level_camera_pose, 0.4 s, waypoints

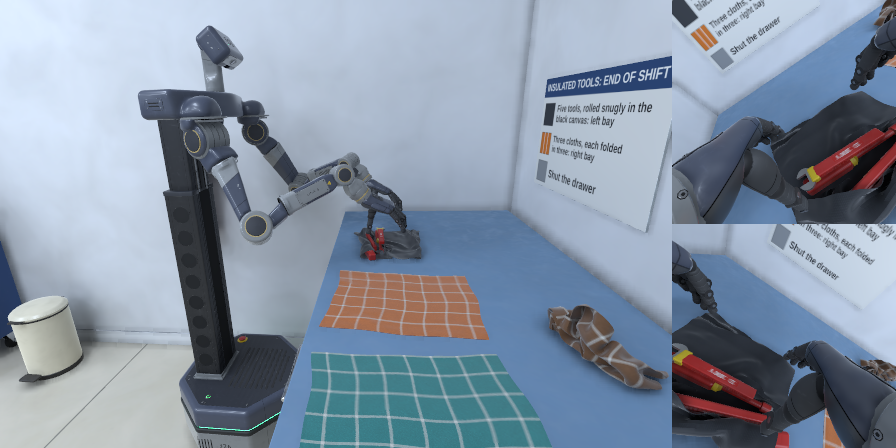R 150 372 1120, 13 98 14, 99 -12 -7, 96, tips 15 -9 124, 21 102 125, 4 102 125, -12 103 122, -28 101 104. L 170 372 1302, 9 98 -17, -98 12 16, 96, tips 15 9 124, 21 -102 125, 4 -102 126, -13 -103 122, -28 -101 104. Base. Camera 1282, -1 30 95, 100 4 0
R537593530513598514599488493096t500500500i500500500m500500500r500500500l500500500 L542593575509598483402512516096t500500500i500500500m500500500r500500500l500500500 B500500500

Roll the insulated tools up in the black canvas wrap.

R538593527531595508595469494096t500497499i500503499m500504500r500502500l500502499 L544593578529595485406531516096t500503499i500497499m500496500r500496500l500498499
